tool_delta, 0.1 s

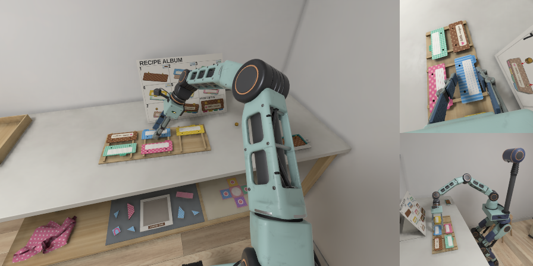R -197 543 610, -57 82 -9, -16 0 99, 55. Base. Camera 579, 0 68 74, 100 0 0

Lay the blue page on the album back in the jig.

R501500499500500500494
